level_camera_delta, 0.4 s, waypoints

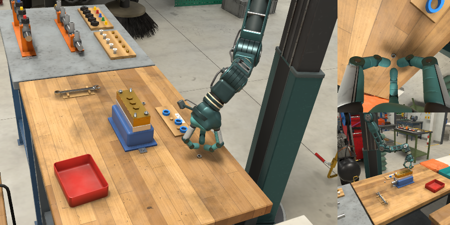R 169 766 972, 0 100 0, 91 0 41, 17, tips 0 -17 136, 14 8 136, -14 8 136. Base. Camera 807, 5 55 83, 100 -9 0

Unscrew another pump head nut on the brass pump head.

R438445538502548497501t500500500i500500500m500500500 B500500500
